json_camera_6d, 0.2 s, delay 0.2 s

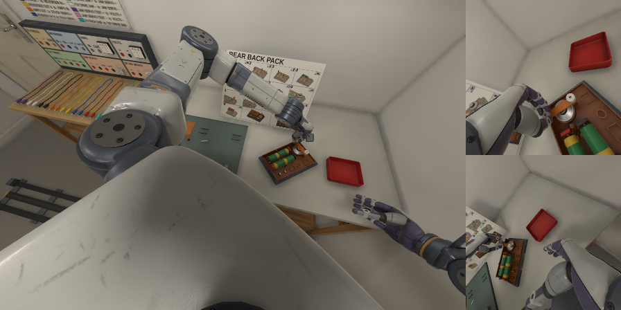R 381 150 470, -74 -26 62, 66 -10 75, 96, tips 15 -12 123, 21 106 124, 4 106 125, -13 107 122, -28 104 102. L 284 -69 686, 0 49 87, -91 35 -20, 7, tips 19 -35 123, 24 -57 125, 6 -57 124, -10 -42 56, -22 -42 51. Base. Head 47 60. Camera 629, 0 -49 -87
{"right": {"position": [0.381, 0.150, 0.470], "rotation": [0.136, -0.960, -0.244, 0.659, -0.097, 0.746], "gripper": 0.096, "thumb": [0.015, -0.012, 0.123], "index": [0.021, 0.106, 0.124], "middle": [0.004, 0.106, 0.125], "ring": [-0.013, 0.107, 0.122], "little": [-0.028, 0.104, 0.102]}, "left": {"position": [0.284, -0.069, 0.686], "rotation": [0.405, 0.795, -0.450, -0.914, 0.353, -0.199], "gripper": 0.007, "thumb": [0.019, -0.035, 0.123], "index": [0.024, -0.057, 0.125], "middle": [0.006, -0.057, 0.124], "ring": [-0.010, -0.042, 0.056], "little": [-0.022, -0.042, 0.051]}, "base": [0.000, 0.000, 0.000], "head": [0.826, 1.055]}

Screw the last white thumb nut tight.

{"right": {"position": [0.381, 0.150, 0.470], "rotation": [0.136, -0.960, -0.244, 0.658, -0.097, 0.746], "gripper": 0.096, "thumb": [0.015, -0.012, 0.123], "index": [0.021, 0.106, 0.124], "middle": [0.004, 0.106, 0.125], "ring": [-0.013, 0.107, 0.122], "little": [-0.028, 0.104, 0.102]}, "left": {"position": [0.284, -0.069, 0.686], "rotation": [0.414, 0.792, -0.448, -0.910, 0.361, -0.202], "gripper": 0.000, "thumb": [0.013, -0.059, 0.113], "index": [0.021, -0.046, 0.121], "middle": [0.006, -0.047, 0.119], "ring": [-0.010, -0.043, 0.056], "little": [-0.021, -0.042, 0.051]}, "base": [0.000, 0.000, 0.000], "head": [0.826, 1.055]}
